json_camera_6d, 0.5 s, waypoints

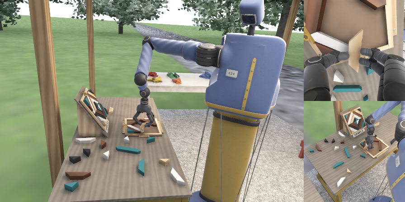R -65 184 1616, -5 94 35, 97 14 -22, 25, tips 0 -25 159, 15 23 160, -15 23 160. Base. Camera 1659, 6 -93 -35
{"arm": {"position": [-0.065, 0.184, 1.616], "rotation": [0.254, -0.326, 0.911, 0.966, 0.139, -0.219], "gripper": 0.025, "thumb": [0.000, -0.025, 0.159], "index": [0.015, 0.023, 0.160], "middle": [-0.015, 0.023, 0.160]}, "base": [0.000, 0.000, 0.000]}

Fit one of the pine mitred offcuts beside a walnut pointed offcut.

{"arm": {"position": [-0.143, 0.134, 1.731], "rotation": [0.524, -0.270, 0.808, 0.849, 0.236, -0.473], "gripper": 0.011, "thumb": [0.000, -0.016, 0.155], "index": [0.015, 0.016, 0.157], "middle": [-0.015, 0.015, 0.157]}, "base": [0.000, 0.000, 0.000]}
